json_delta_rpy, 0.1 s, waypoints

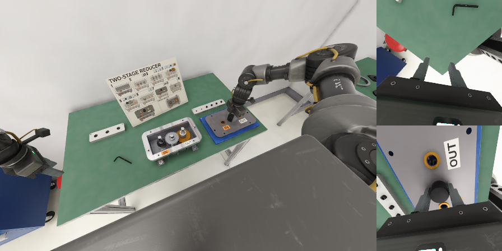R 464 -465 47, -1 -1 -100, -100 -4 1, 42. L 431 378 192, 0 0 -100, -85 -53 1, 48. Base. Camera 119 -30 668, 52 -22 -82, -38 -92 0

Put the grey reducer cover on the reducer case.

{"right": {"position": {"x": 0.4, "y": 1.9, "z": 23.1}, "rotation": {"roll": 0.4, "pitch": -0.3, "yaw": -0.8}, "grip": 0.29}, "left": {"position": {"x": -1.8, "y": 1.1, "z": -0.6}, "rotation": {"roll": 0.4, "pitch": -0.4, "yaw": 0.1}}}
